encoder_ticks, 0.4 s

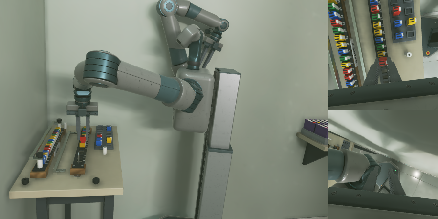R joints 155 -8 16 132 9 92 77, -8 -303 416, 33 -6 -94, -83 -50 -26, 30. L joints 117 48 -122 120 -79 64 -9, 526 229 87, 4 -13 -99, -96 -28 0, 24. Torso joints 687. Base. Camera 106 1353 545, 5 -97 -25, -99 -8 9
3812,1959,2227,3551,2145,3091,2928,30,3377,2596,659,3414,1154,2775,1945,24,687,0,0,2048

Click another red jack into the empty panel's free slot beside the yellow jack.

3812,1958,2227,3548,2145,3093,2928,30,3348,2609,636,3414,1112,2750,1941,0,685,0,0,2048
